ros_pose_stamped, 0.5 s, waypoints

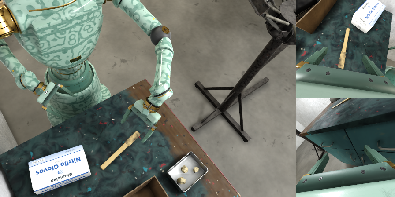R 296 -145 742, 75 48 -46, 43 -88 -22, 110. L 634 20 894, 13 -63 -77, -98 -21 1, 110. Camera 939 -266 1871, -35 37 -86, 58 81 12
right_pose: {position: {x: 0.2960, y: -0.1449, z: 0.7418}, orientation: {x: -0.843, y: -0.139, z: -0.476, w: 0.207}}
right_gripper: {position: 0.1100}
left_pose: {position: {x: 0.6340, y: 0.0201, z: 0.8938}, orientation: {x: 0.732, y: -0.589, z: 0.263, w: 0.219}}
left_gripper: {position: 0.1097}

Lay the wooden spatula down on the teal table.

finished: true
